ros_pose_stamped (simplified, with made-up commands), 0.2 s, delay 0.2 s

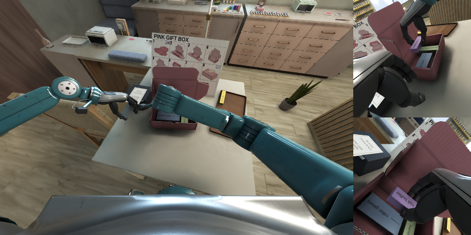R 513 35 896, 14 -1 -99, 99 -6 14, 26, tips 15 25 124, 21 65 126, 4 67 125. L 458 209 894, -18 -26 -95, -65 75 -8, 36, tips 15 -21 124, 21 -72 126, 4 -73 125. Base. Head 0 56. Camera 150 0 1322, 56 0 -83, 0 -100 0
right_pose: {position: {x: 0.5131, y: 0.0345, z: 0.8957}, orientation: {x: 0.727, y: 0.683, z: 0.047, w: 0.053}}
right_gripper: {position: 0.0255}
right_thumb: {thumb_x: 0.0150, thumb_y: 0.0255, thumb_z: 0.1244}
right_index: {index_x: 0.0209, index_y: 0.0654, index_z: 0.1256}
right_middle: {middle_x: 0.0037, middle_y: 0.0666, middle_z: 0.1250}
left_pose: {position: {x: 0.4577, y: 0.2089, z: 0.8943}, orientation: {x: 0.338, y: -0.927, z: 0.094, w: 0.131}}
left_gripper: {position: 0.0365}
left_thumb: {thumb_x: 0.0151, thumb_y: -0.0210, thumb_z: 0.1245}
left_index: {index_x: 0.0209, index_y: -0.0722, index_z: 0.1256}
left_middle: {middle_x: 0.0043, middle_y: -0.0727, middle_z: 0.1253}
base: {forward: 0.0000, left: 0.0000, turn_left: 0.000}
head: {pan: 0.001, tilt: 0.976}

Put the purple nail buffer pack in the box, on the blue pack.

right_pose: {position: {x: 0.5177, y: 0.0364, z: 0.8533}, orientation: {x: 0.729, y: 0.681, z: 0.047, w: 0.053}}
right_gripper: {position: 0.0106}
right_thumb: {thumb_x: 0.0164, thumb_y: 0.0359, thumb_z: 0.1216}
right_index: {index_x: 0.0209, index_y: 0.0585, index_z: 0.1238}
right_middle: {middle_x: 0.0040, middle_y: 0.0640, middle_z: 0.1242}
left_gripper: {position: 0.0367}
left_thumb: {thumb_x: 0.0152, thumb_y: -0.0210, thumb_z: 0.1245}
left_index: {index_x: 0.0209, index_y: -0.0724, index_z: 0.1257}
left_middle: {middle_x: 0.0043, middle_y: -0.0728, middle_z: 0.1252}
head: {pan: -0.001, tilt: 0.976}
